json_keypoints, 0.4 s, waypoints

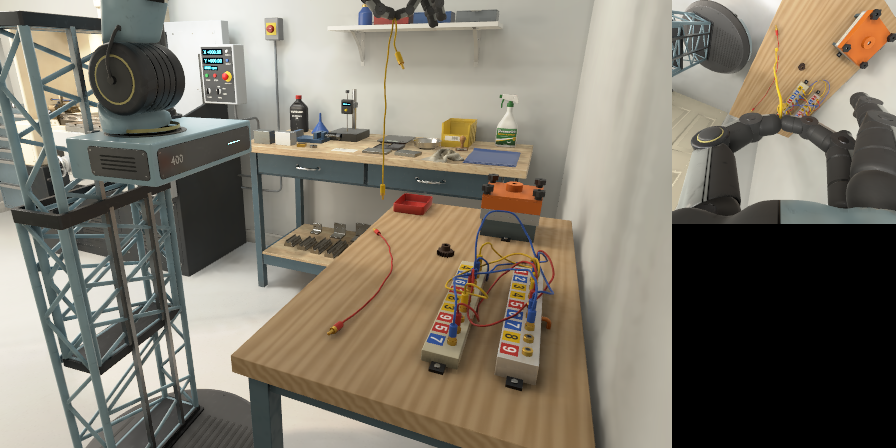R 505 338 1435, 12 -13 -98, 90 43 5, 0, tips 0 -15 158, 30 95 177, 0 5 162, -30 94 177. Base. Camera 752 -766 1350, -31 88 -35, 94 33 0
{"arm": {"points": [490.8, 353.5, 1552.8, 496.4, 333.6, 1434.2, 514.4, 342.3, 1435.3], "thumb": [0.0, -14.9, 157.9], "index": [30.3, 94.7, 176.5], "middle": [0.0, 4.5, 162.0], "ring": [-30.3, 93.8, 176.7]}, "base": [0.0, 0.0, 0.000]}

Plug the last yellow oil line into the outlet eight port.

{"arm": {"points": [490.8, 353.6, 1553.0, 496.4, 333.7, 1434.3, 514.4, 342.4, 1435.4], "thumb": [0.0, -9.5, 154.7], "index": [30.3, 93.8, 176.4], "middle": [0.0, -6.5, 154.8], "ring": [-30.3, 93.9, 176.7]}}
